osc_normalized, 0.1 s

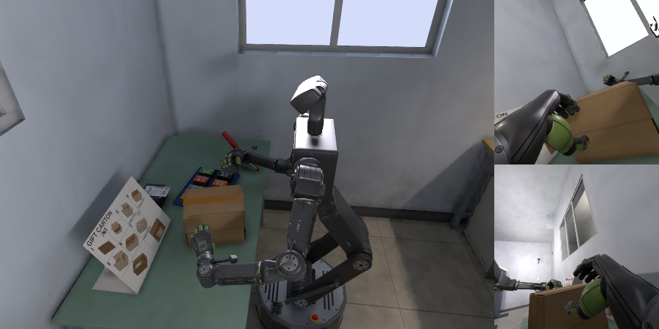R 388 -111 209, -22 96 -18, 56 27 78, 50, tips 15 15 125, 21 79 125, 4 80 125, -12 80 122, -27 81 110. L 414 311 164, 11 -78 -61, -41 53 -75, 50, tips 15 -15 124, 21 -79 125, 4 -79 125, -13 -80 122, -28 -82 109. Base. Camera 103 1235 1177, 13 -81 -57, -99 -15 -1

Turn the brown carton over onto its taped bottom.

[0.050, 0.110, -0.081, -0.030, -0.077, 0.065, -0.04, 0.000, 0.000, 0.000, 0.000, 0.000, 0.000, 0.000, 0.000, 0.000, 0.000, 0.000, 0.000, 0.000, 0.000, 0.000, -0.037, -0.012, -0.081, -0.060, -0.007, 0.002, -0.03, 0.000, 0.000, 0.000, 0.000, 0.000, 0.000, 0.000, 0.000, 0.000, 0.000, 0.000, 0.000, 0.000, 0.000, 0.000, 0.000, 0.000, 0.000]
